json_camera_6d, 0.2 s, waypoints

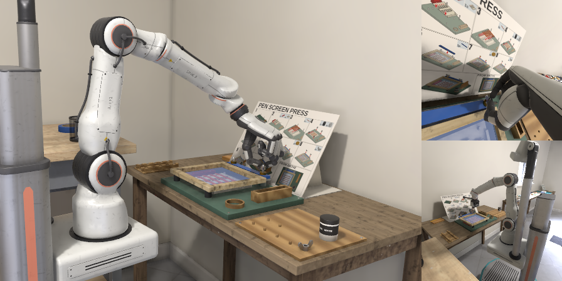R 177 90 1508, 1 98 19, 99 1 -12, 1, tips 25 50 156, 26 81 158, 9 63 93, -14 60 83, -31 58 75. Base. Camera 455, 3 -98 -20
{"arm": {"position": [0.177, 0.090, 1.508], "rotation": [0.118, -0.191, 0.975, 0.993, 0.015, -0.117], "gripper": 0.001, "thumb": [0.025, 0.050, 0.156], "index": [0.026, 0.081, 0.158], "middle": [0.009, 0.063, 0.093], "ring": [-0.014, 0.060, 0.083], "little": [-0.031, 0.058, 0.075]}, "base": [0.000, 0.000, 0.000]}

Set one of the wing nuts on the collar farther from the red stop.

{"arm": {"position": [0.177, 0.097, 1.509], "rotation": [0.118, -0.191, 0.974, 0.993, 0.014, -0.117], "gripper": 0.000, "thumb": [0.025, 0.055, 0.154], "index": [0.026, 0.076, 0.155], "middle": [0.009, 0.063, 0.093], "ring": [-0.014, 0.059, 0.083], "little": [-0.031, 0.058, 0.076]}, "base": [0.000, 0.000, 0.000]}
